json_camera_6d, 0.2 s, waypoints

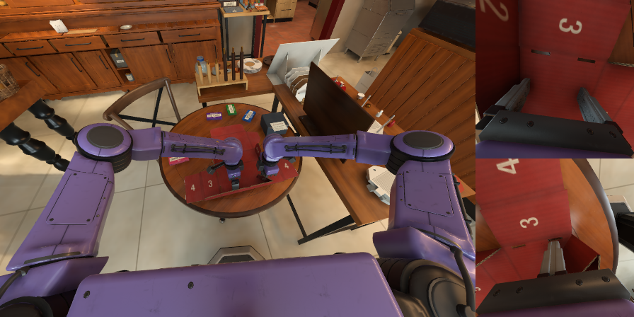R 119 79 722, -5 59 81, 23 79 -56, 0. L -23 90 726, 0 58 82, -24 -79 56, 93. Base. Head -4 55. Camera 660, 0 -58 -82
{"right": {"position": [0.119, 0.079, 0.722], "rotation": [0.971, -0.161, 0.175, 0.233, 0.794, -0.561], "gripper": 0.000}, "left": {"position": [-0.023, 0.090, 0.726], "rotation": [-0.972, 0.193, -0.136, -0.236, -0.795, 0.559], "gripper": 0.093}, "base": [0.000, 0.000, 0.000], "head": [-0.069, 0.959]}

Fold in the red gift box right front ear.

{"right": {"position": [0.093, 0.098, 0.710], "rotation": [0.971, -0.160, 0.177, 0.233, 0.794, -0.562], "gripper": 0.000}, "left": {"position": [-0.022, 0.097, 0.733], "rotation": [-0.973, 0.189, -0.134, -0.232, -0.794, 0.562], "gripper": 0.094}, "base": [0.000, 0.000, 0.000], "head": [-0.071, 0.958]}
